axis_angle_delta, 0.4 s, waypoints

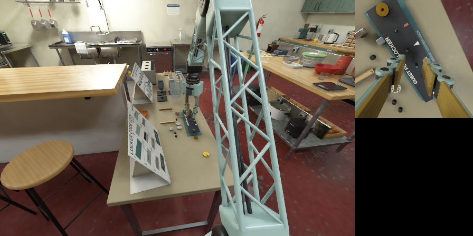R 751 -365 89, -2 1 -100, -87 -49 2, 39. Base. Head -31 36. Camera 55 166 680, 69 -41 -59, -51 -86 0

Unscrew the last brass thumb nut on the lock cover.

position: 10.4 -4.3 -0.5; rotation: -0.04 -0.04 -1.00 20.9
base: 0.0 0.0 0.0
